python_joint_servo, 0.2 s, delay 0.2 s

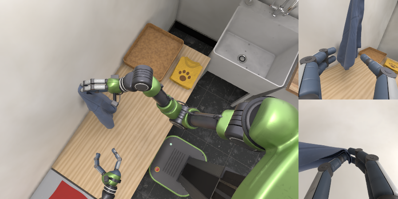R joints -2 21 128 26 -100 -16, 647 -76 660, 82 57 6, -4 -3 100, 0, tips 0 -5 146, 12 7 148, -12 6 147. L joints 21 -12 109 88 -103 10, 487 127 390, 74 -67 -9, -67 -74 1, 60, tips 0 39 145, 12 -38 147, -12 -38 146. Torso joints 837. Base. Camera 319 -15 1373, 12 -20 -97, -86 -51 0
right.servo_j([-0.036, 0.372, 2.234, 0.460, -1.743, -0.286])
right.gripper.move(0.000)
right.move_thumb(0.000, -0.005, 0.146)
right.move_index(0.012, 0.007, 0.148)
right.move_middle(-0.012, 0.006, 0.147)
left.servo_j([0.360, -0.202, 1.901, 1.533, -1.800, 0.177])
left.gripper.move(0.060)
left.move_thumb(0.000, 0.039, 0.145)
left.move_index(0.012, -0.038, 0.147)
left.move_middle(-0.012, -0.038, 0.146)
torso.move(0.837)
base.move(0.000, 0.000, 0.000)

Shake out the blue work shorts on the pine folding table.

right.servo_j([-0.037, 0.371, 2.235, 0.460, -1.741, -0.285])
right.move_thumb(0.000, 0.027, 0.124)
right.move_index(0.012, -0.019, 0.133)
right.move_middle(-0.012, -0.017, 0.133)
left.gripper.move(0.061)
left.move_thumb(0.000, 0.040, 0.145)
